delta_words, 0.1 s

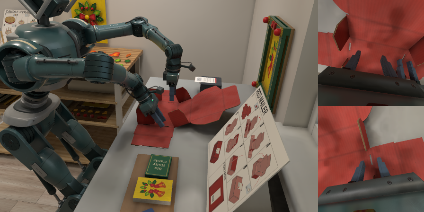R 23 603 1044, 56 82 -8, -16 1 -99, 36. L 74 545 1188, 2 100 0, -16 0 -99, 59. Base. Camera 1408, 1 45 89, 100 -2 0

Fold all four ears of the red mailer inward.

R left 2 down 6 near 1 tipright 1 L right 41 up 27 away 22 tipright 3 close 35 B500500500
